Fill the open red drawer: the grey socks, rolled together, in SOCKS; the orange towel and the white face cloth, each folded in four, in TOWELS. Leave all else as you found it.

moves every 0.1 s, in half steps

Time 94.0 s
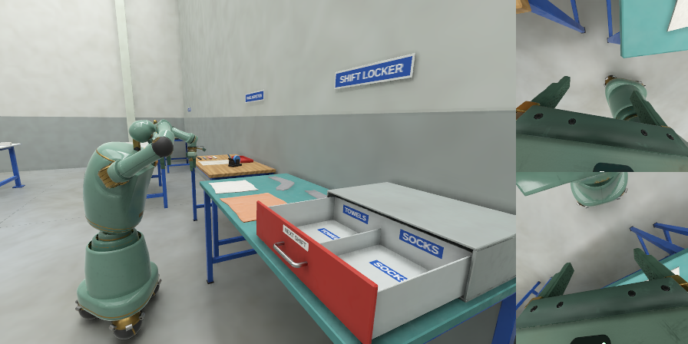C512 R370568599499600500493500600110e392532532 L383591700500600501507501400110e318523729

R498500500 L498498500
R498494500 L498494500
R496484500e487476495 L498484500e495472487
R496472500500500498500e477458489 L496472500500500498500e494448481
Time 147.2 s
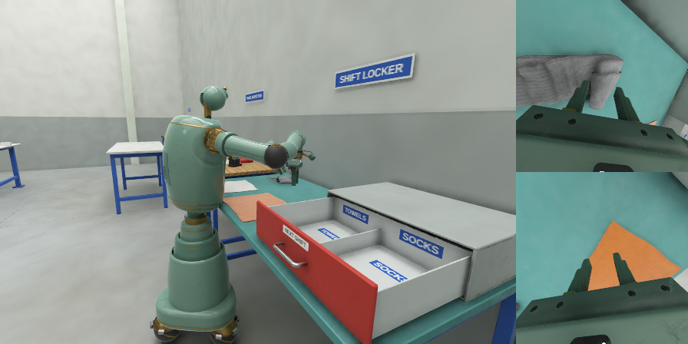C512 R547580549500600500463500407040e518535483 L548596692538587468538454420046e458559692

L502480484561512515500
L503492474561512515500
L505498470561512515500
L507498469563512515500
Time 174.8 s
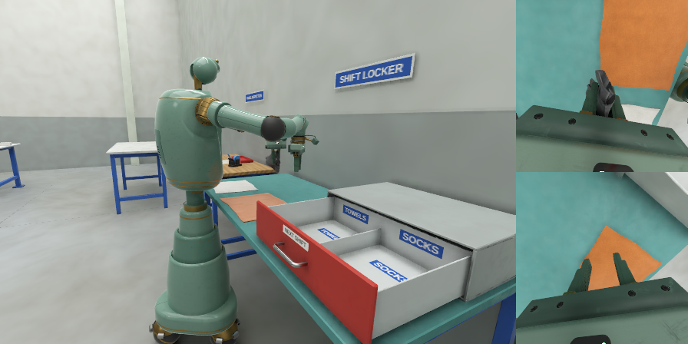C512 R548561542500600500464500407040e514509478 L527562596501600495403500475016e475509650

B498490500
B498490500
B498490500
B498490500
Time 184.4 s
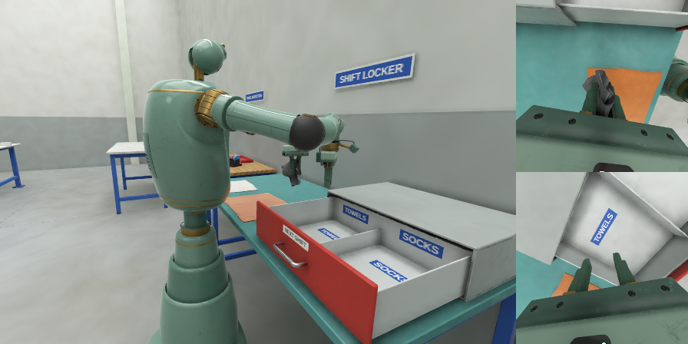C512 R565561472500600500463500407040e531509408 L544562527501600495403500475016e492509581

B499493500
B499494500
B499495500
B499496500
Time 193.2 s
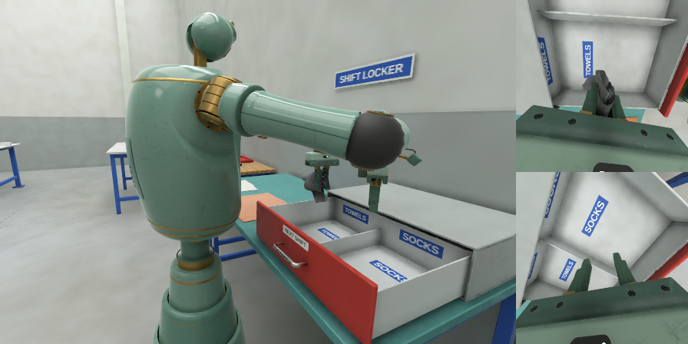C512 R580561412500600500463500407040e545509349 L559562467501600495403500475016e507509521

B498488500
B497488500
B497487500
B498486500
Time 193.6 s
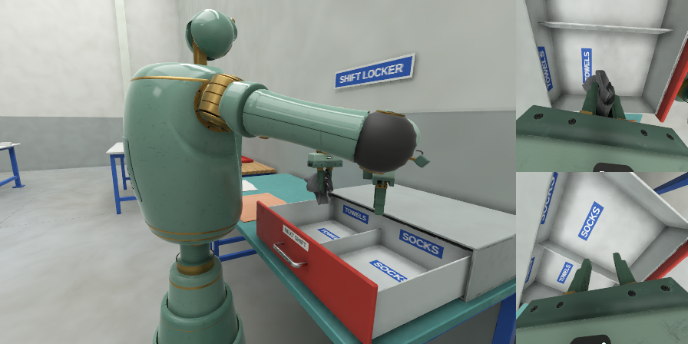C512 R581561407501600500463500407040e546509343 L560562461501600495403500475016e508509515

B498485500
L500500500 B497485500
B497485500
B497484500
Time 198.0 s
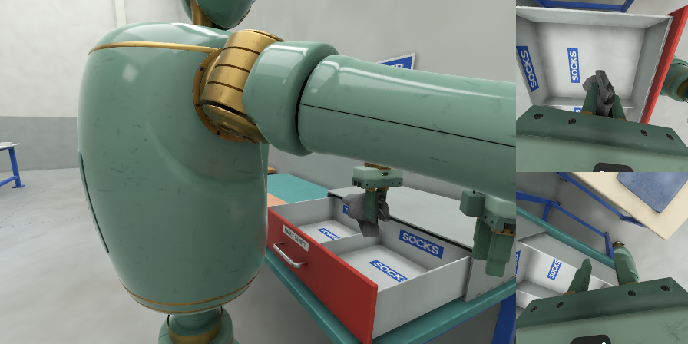C512 R596561344500600500463500407040e561509280 L575562399501600495403500475016e524509453

hold
hold
hold
hold
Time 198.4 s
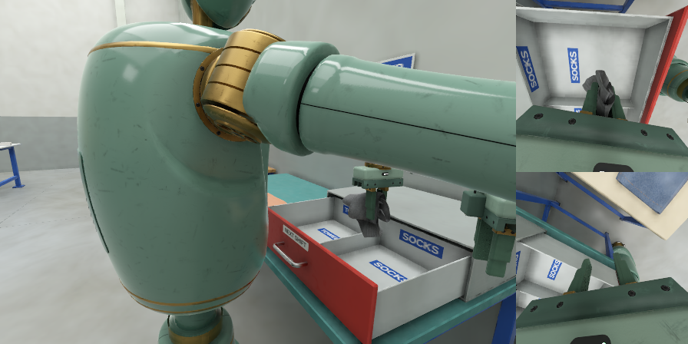C512 R596561344500600500463500407040e562509280 L575562398501600495403500475016e524509452

L498526500498498500500
L496554498498494500500
L496576496496490498500
L494588495494490497500
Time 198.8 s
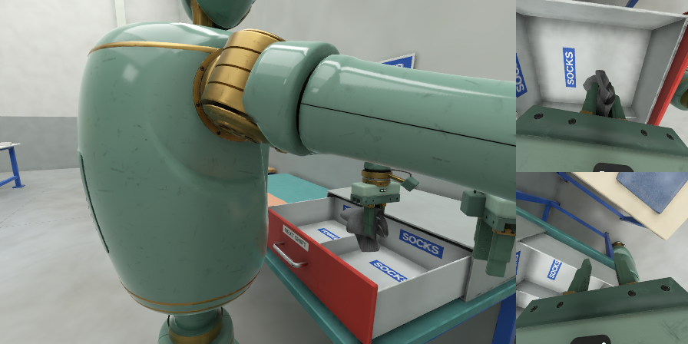C512 R596561344500600500463500407040e562509280 L575575398502600493405500470016e522516452

L494592497494490497500
L496590498496490498500
L496578498496492498500
L496566498
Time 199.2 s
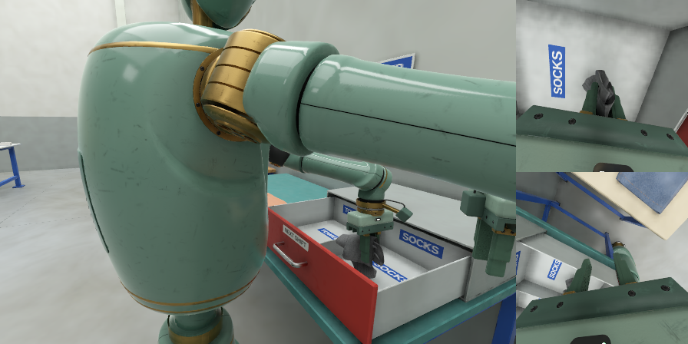C512 R596561344500600500463500407040e562509280 L574593398503600491407500464016e518527449

L498558500
L500552500
L500542500
L500532498
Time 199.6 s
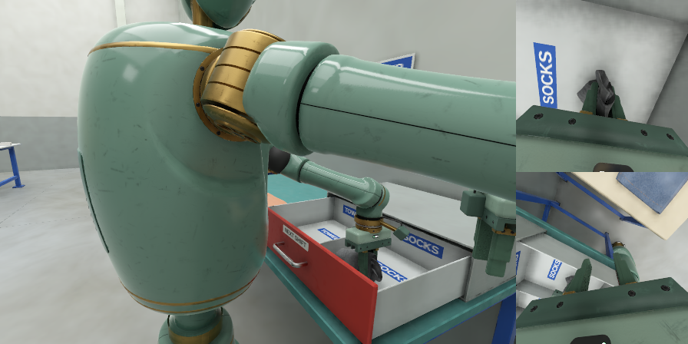C512 R596561344500600500463500407040e562509280 L574604397503600491407500464016e516532446

L500518500
hold
hold
hold
L498500500
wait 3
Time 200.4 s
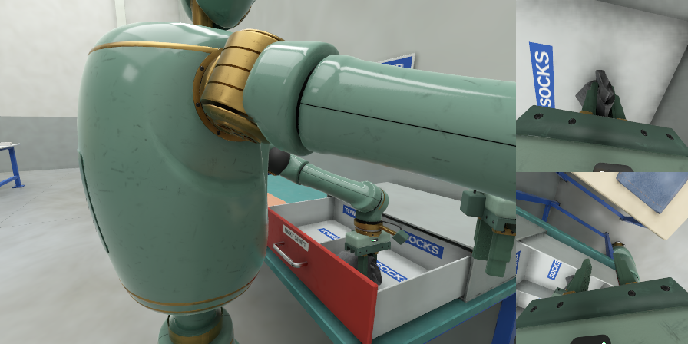C512 R596561344500600500463500407040e562509280 L574605397504600491407500464016e516533445

R500498500500500500516 L500498500500500500540
L500498500500500500540
R498500500 L500500500500500500540
R498500500 L498500500500500500519
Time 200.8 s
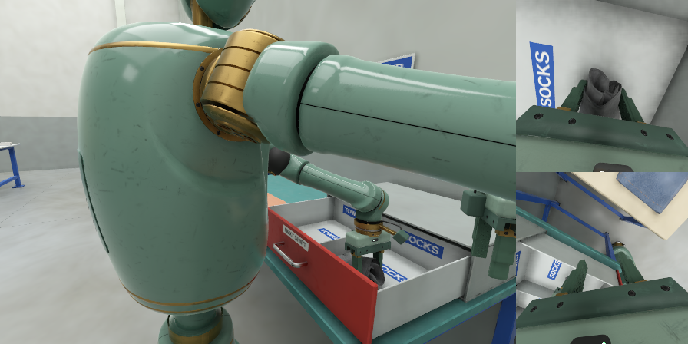C512 R596561344500600500463500407056e562509280 L574605397503600491407500464066e516533444

hold
hold
L500490502
L500474502
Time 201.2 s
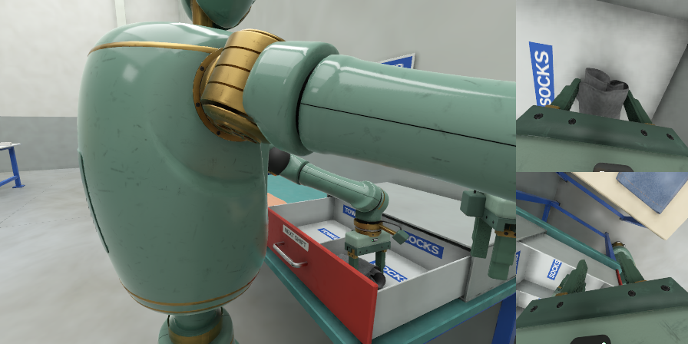C512 R596561344500600500463500407056e562509280 L574605397503600491407500464075e516533445

L502450502502500500500
L504428502504500500500
L506412505506500503500
L507398507508500505500
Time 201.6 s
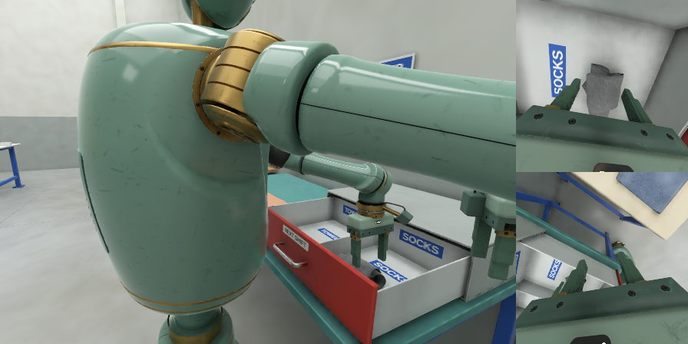C512 R596561344500600500463500407056e562509280 L575590398503600493407501464075e519526449

L507396511510500505500
L500402518510500503500
R498498504 L486420535508498503500
R495498506500502500500 L468446557
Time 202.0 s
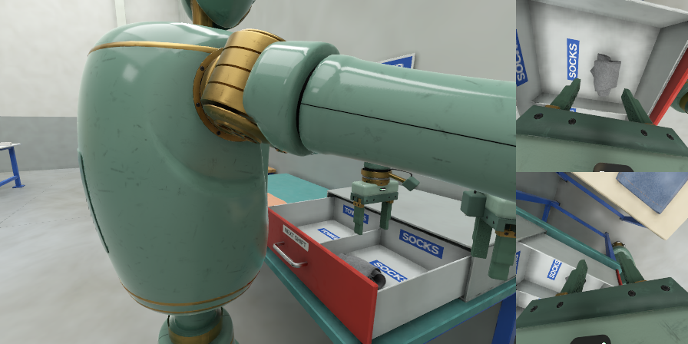C512 R596561344500600500463500407056e562509280 L575570402501600499407501463075e522515453

R495500508500504500500 L452468575502498502500
R495500508500504500500 L440484588502496502500
R495498508500504500500 L436492592
R495498506500504500500 L436494592500496504500
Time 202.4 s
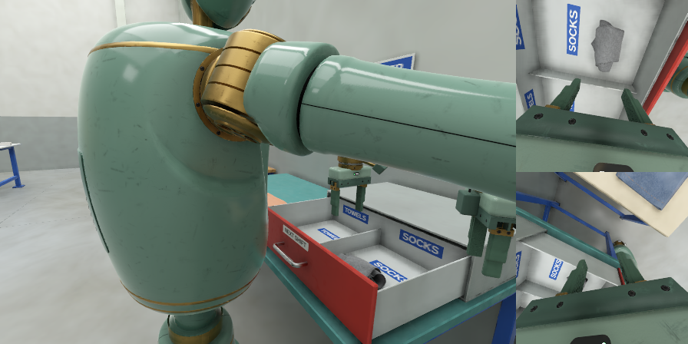C512 R595561346500600500460500408056e562509281 L563565420502600500408501461075e515512474

R495500506500504500500 L434494593
R495500506500504500500 L434494593500496502500
R493498509500506500500 L436494592
R491498513500506500500 L438494588502498502500
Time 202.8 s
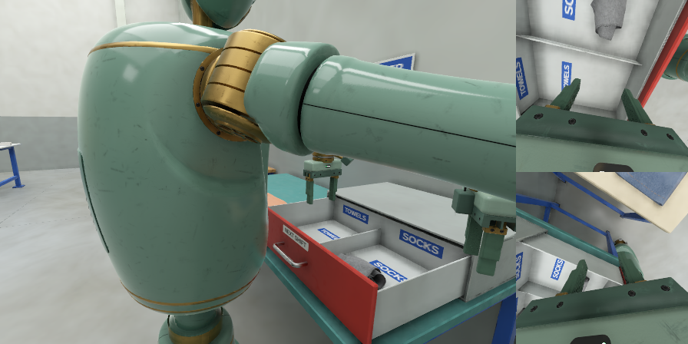C512 R594561347500600500457500410056e563509281 L549564439501600500409501459075e500510492

R483500526500514500500 L448496573502498502500
R473502547500526500500 L462496552500498502500
R460504568500538500500 L479498530500498502500
R451504585500546500500 L491500513
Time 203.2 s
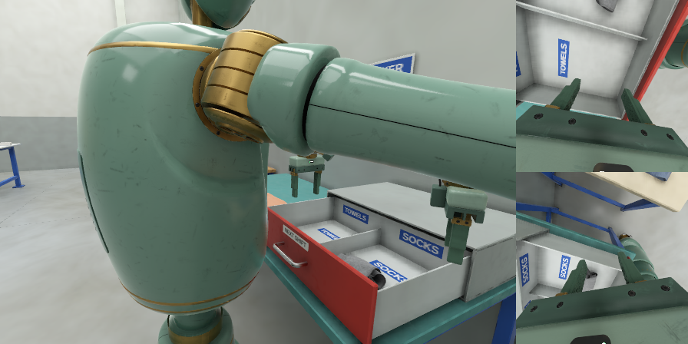C512 R589562357500600500441500419056e566510287 L541563451501600500409501458075e488509501

R443504594502552500500
R443504594502554500500
R446504587502548500500
R456502574500540500500
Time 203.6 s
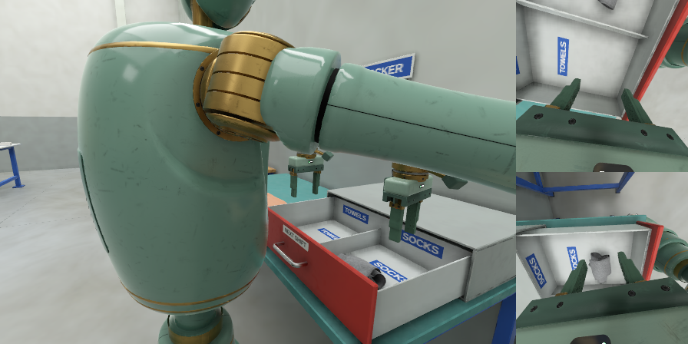C512 R577563376501600500416501446056e573510304 L541563452500600500409500458075e488509501

R468500551500528502500
R486500521502514502500
R496500504502504500500
hold
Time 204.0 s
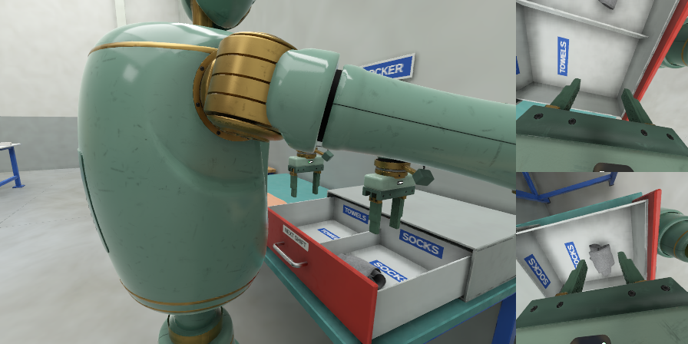C512 R573563383500600500409500458056e574510310 L541563452500600500409500458075e488509501

R500498500
hold
hold
R500500498
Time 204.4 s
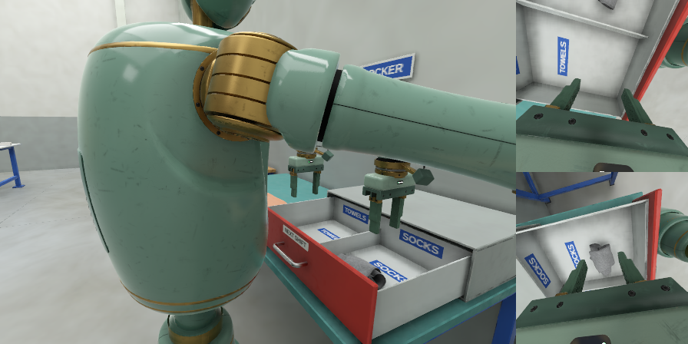C512 R573563383500600500409500458056e574510310 L541563452500600500409500458075e488509501

hold
hold
R500498500
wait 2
B500503500
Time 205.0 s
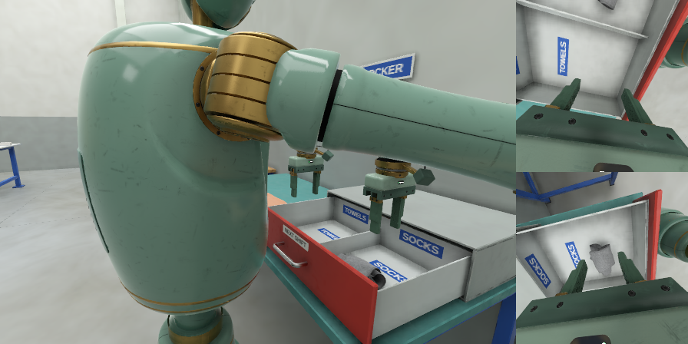C512 R573563383500600500409500458056e574510310 L541563452500600500409500458075e488509501

B500508500
B501513500
B501519500
B501525500
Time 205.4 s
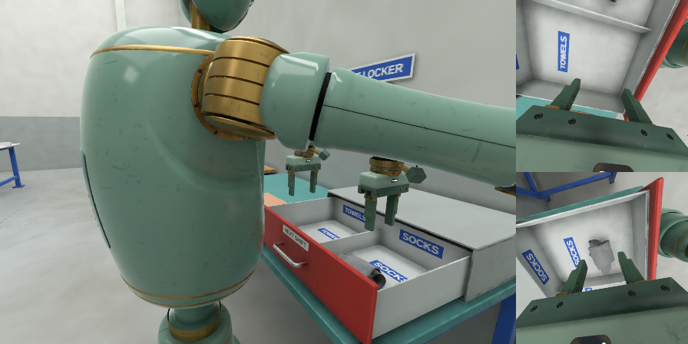C512 R571563388500600500409500458056e572510315 L539563456500600500409500458075e486509506

B502530500
B502534501
B502540501
B503544501
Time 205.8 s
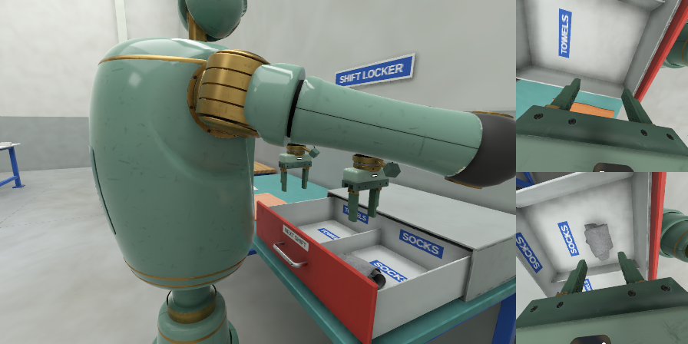C512 R566563402500600500409500458056e567510329 L533563470500600500410500457075e480509520

B503548500
B503552500
B503554501
B503557501
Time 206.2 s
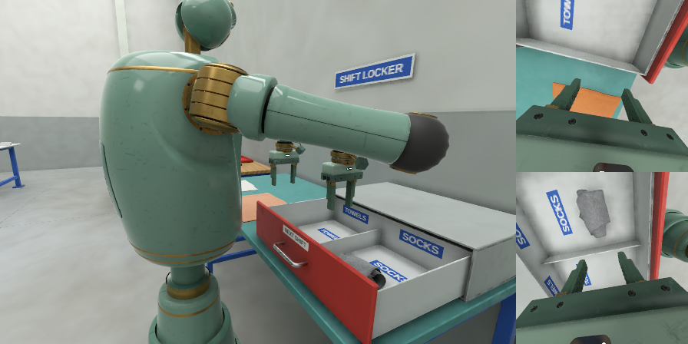C512 R558563422500600500410500457056e560510350 L525563491500600500410500457075e472509540

B503560500
B503561501
B504563501
B504563501
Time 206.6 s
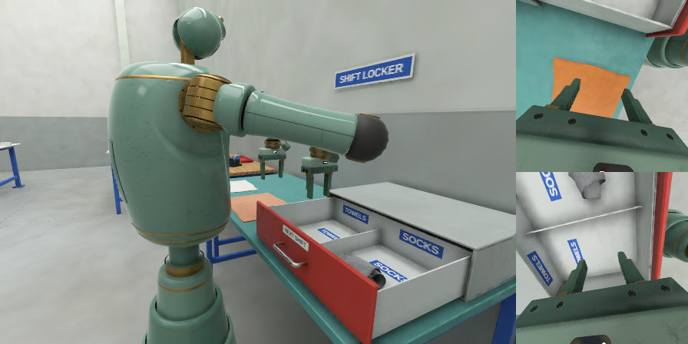C512 R548563447500600500410500457056e550510374 L515563516500600500410500457075e462509565

R500500500 B503563500
B503562501
B504563501
B504561501
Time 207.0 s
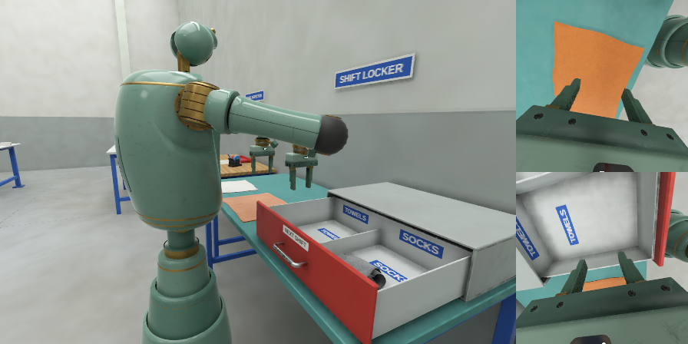C512 R538563473500600500410500457056e540510400 L505563541500600500410500457075e452509590

B503559500
B503556500
B503553501
B503550501
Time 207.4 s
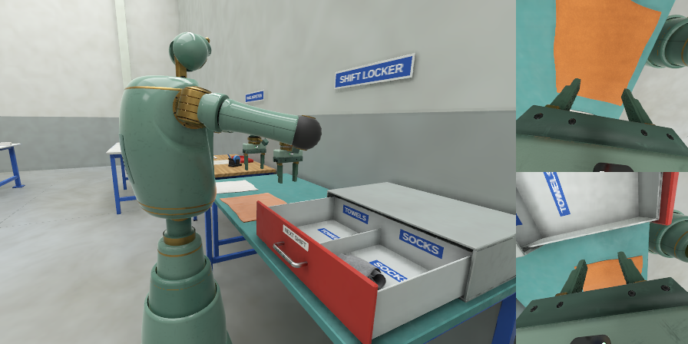C512 R529563496500600500410500457056e531510423 L496563564500600500410500457075e443509613

B503546500
B502541500
L500498496 B502537501
B502532501
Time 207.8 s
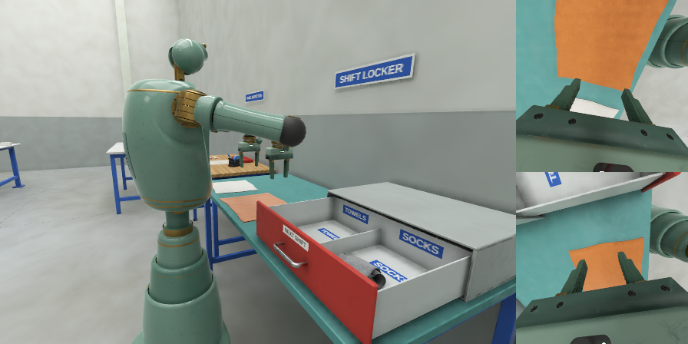C512 R522563513500600500410500457056e525510440 L489563581500600500410500457075e436509630

B501527500
B501522500
B501516500
B501511500
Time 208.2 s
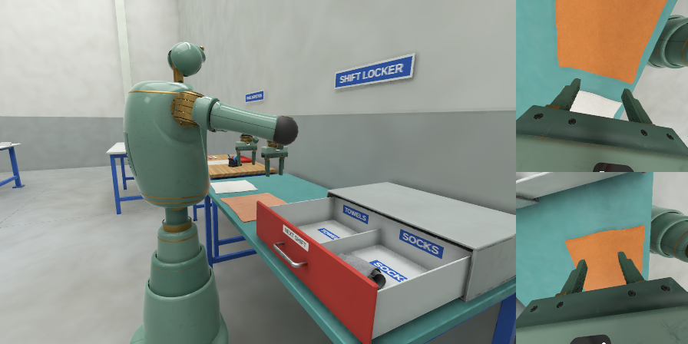C512 R519563522500600500410500457056e521510449 L485563591500600500410500457075e432509639

hold
hold
hold
hold
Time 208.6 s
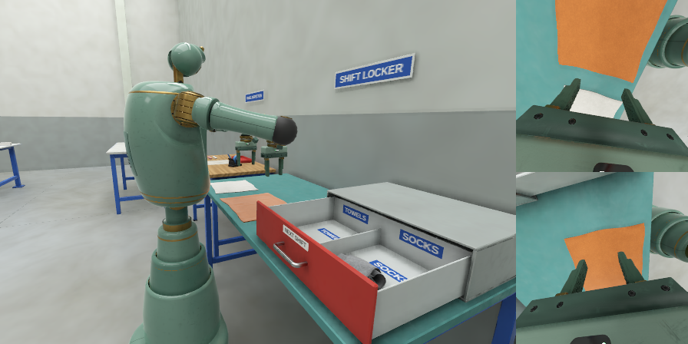C512 R518563523500600500410500457056e520510450 L485563591500600500410500457075e432509640

hold
R498528500 L500528502500500500481
R498558500 L502558504
R498580500 L504578504
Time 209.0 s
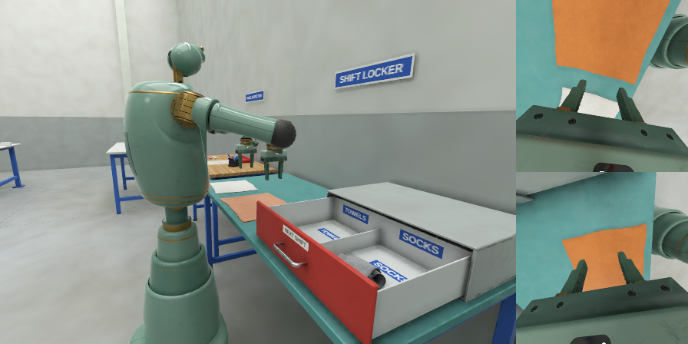C512 R518569523500600500410500457056e520514450 L485569592500600500410500457056e431513639

R498588500 L503588506
R498594500 L501594506
R498594500 L501594506
R498594500 L503592506
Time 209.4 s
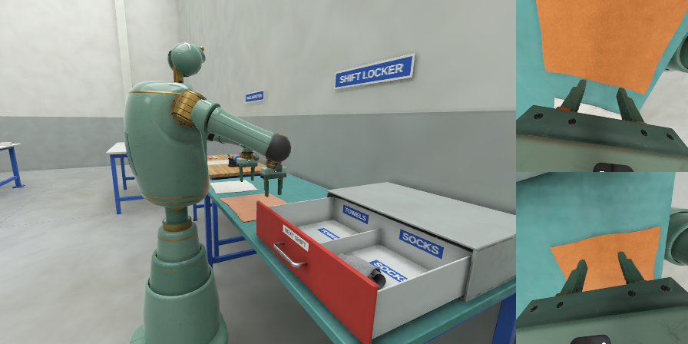C512 R518589524500600500410500457056e515525451 L486589593499600500410500457056e429524636

R498592498 L503590506
R498582498 L501582506498502498500
R498568500 L502570504
R498552500 L500554502
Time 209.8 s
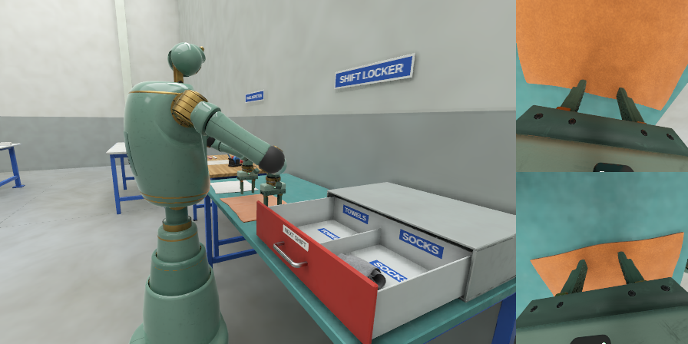C512 R517607523500600500410500457056e511534453 L487607595500600499410500457056e428533632

R500536500 L500536500
R500518500 L500518500
R500506498500500500497
R500506498500500500490
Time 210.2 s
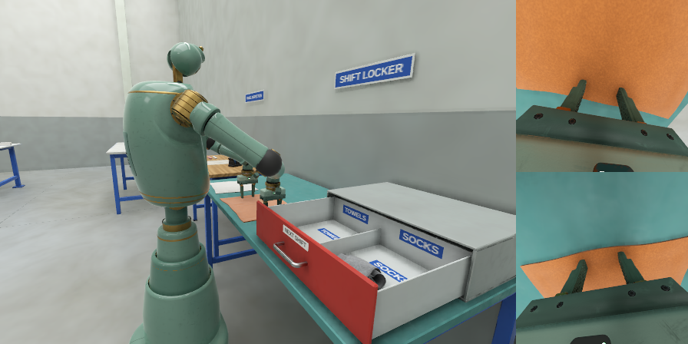C512 R517612524500600500410500457054e510536454 L487611595500600500409500458056e428535630

R500504498500502500505
R500504498500502500509
hold
hold
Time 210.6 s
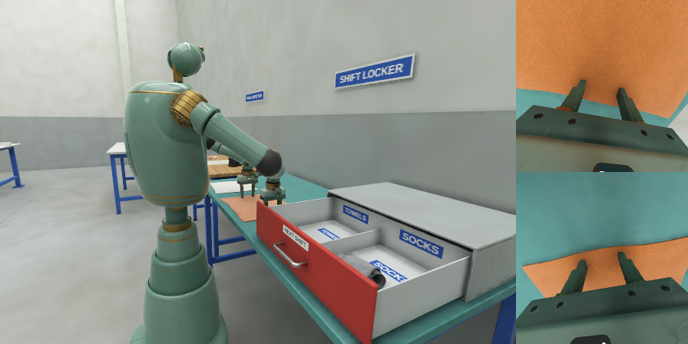C512 R517612523500600500409500458056e510536454 L487611595500600500409500458056e428535630

R496504498500500500490 L496504500500500500490
R494504497500500500490 L494504497500500500490
R494504497498500500490 L494504497500498502490
R492504495498500500490 L492504497500498502490
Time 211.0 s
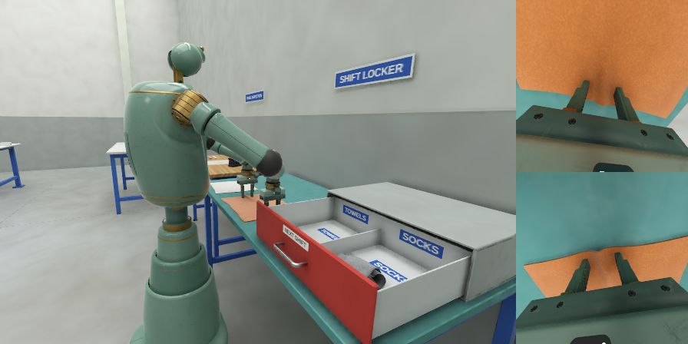C512 R517612523500600500410500457042e510536454 L486611594500600499410500457036e427535630

R492504495500500500490 L492504499502500500490
R492504495500500500490 L492504499500500500490
R492504495500500500490 L492504497500500500490
R492504495500500500490 L492504497500500502490
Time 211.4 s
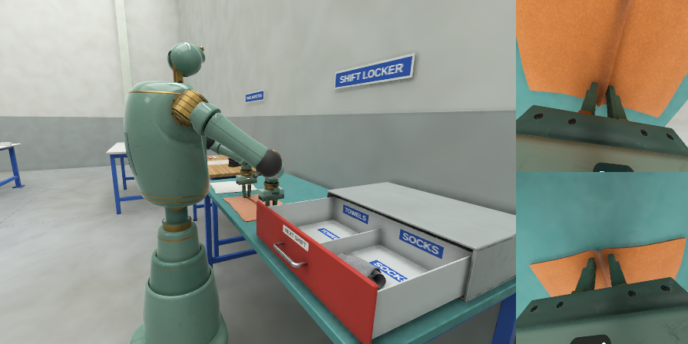C512 R516612523501600500410501457023e509536453 L485611594501600500410501457017e427535631

R492504495500500500490 L492504497500500502491
R494504495500500502492 L492504497500500502491
R496504498498500502493 L494504499500500500494
L494504499500500500494
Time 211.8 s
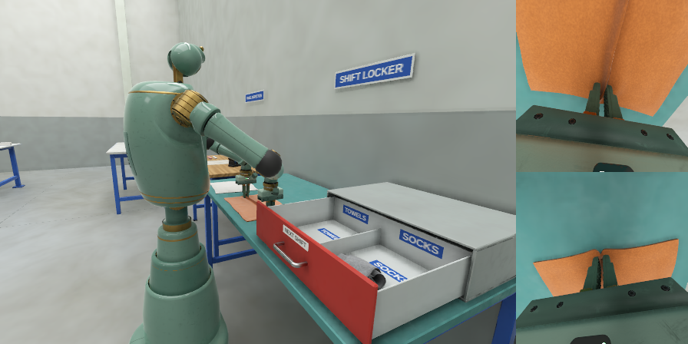C512 R515612522500600500410500457006e509537452 L484611593500600500410500457009e426535631

hold
R498504498500500500500
hold
R500504498500500500490
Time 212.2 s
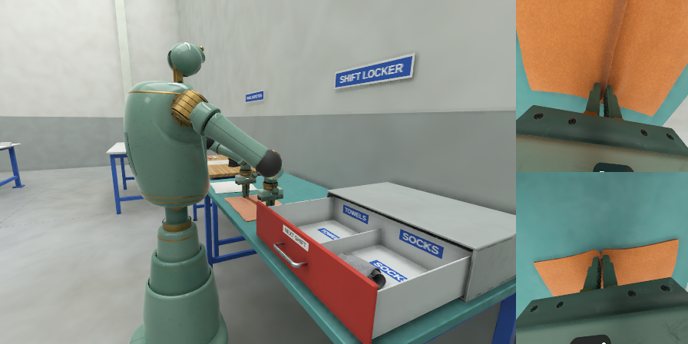C512 R515612522500600500410500457006e509537452 L484611593500600500410500457008e426535631

R500500498 L500502502
R510480503 L505482507
R521454508 L515456510
R531430513500502500500 L525430513500502500500
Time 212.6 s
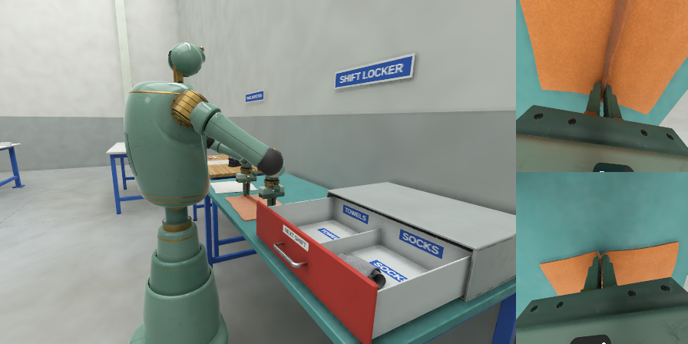C512 R517607523500600500410500457005e511534452 L486607594500600500410500457007e427533632

R536416516 L529418513
R540414516 L534414516
R540416518498502502500 L538416518502502502500
R540420518500504502500 L542422519
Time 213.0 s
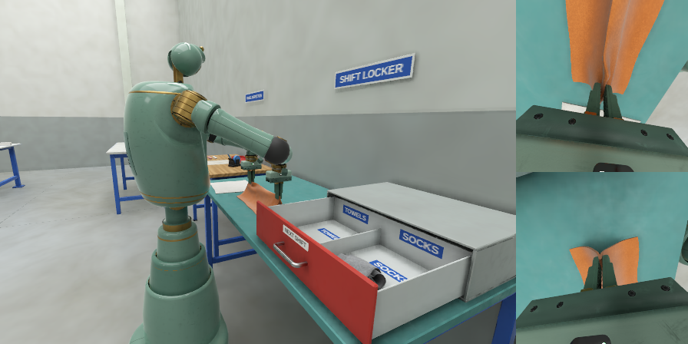C512 R525589527500600500409500458005e516525455 L493589598500600500409500458007e432524635

R536428516500504500500 L542430519500504500500
R527448511 L533448514
R510474505 L515474506
R485508494500502498500 L489508495
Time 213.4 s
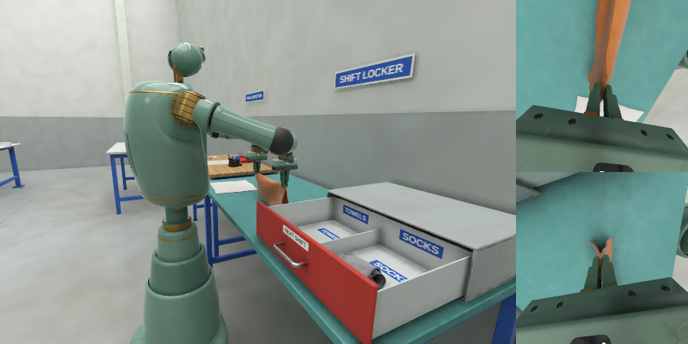C512 R531578529500600500408500460005e519518458 L500578601500600500408500460007e436518634

R466536484 L466534484502500496500
R450554478502500496500 L450552478503500494500
R442558476503500492500 L442558476503500492500
R441560473503500492500 L440560475503500492500
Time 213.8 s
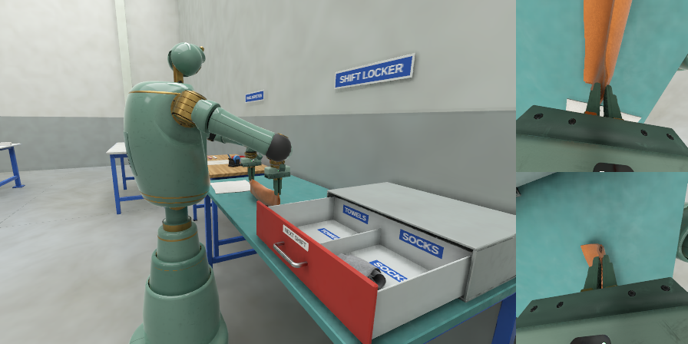C512 R522588525504600501408504460005e516524452 L491588596504600502408504460008e430524636

R440558475505500492500 L441558473503500492500
R441558473505500490500 L441556473503500490500
R444556476505500490500 L442554476503500490500
R448552478503500488500 L446552476503500490500
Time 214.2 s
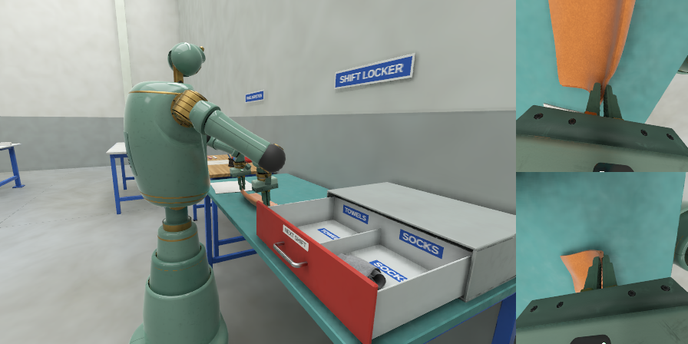C512 R509601520510599505409511461004e510532446 L478600591510599504409511460008e421531637

R452546479503500488500 L452548479505500489500
R458540481505500490500 L460538482505500489500
R467530486505500492500 L467530486503500492500
R481516492 L481516492
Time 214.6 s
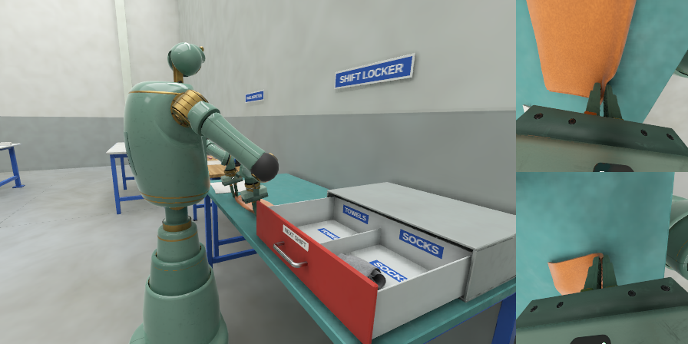C512 R500609516518598508410519461004e505538442 L469609587518598508410519461008e414537635

hold
R500502500 L500502500
hold
hold
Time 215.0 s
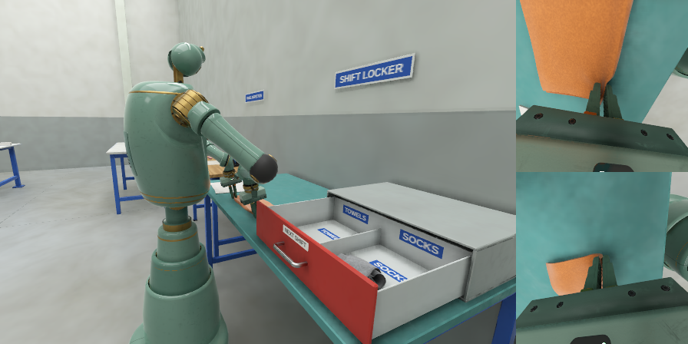C512 R500610516518598508410520461004e505539442 L469610587518598508410519461008e413537635

R500500500500500500540 L498500500500500498540
R500500500500500500540 L500500500500500498540
R500500500500500500539 L500500500500500500540
L500498500500500500513
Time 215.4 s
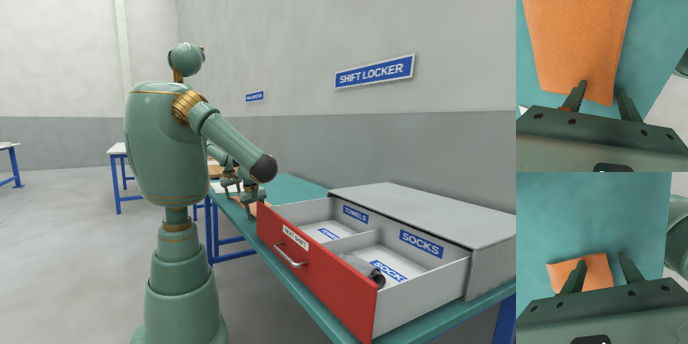C512 R500610516518598508410520461060e505539442 L469610587518598508410520461054e413537635

R498496498 L498496500
R492486495 L494486497
R489474495 L488474497
R488456497 L488456497
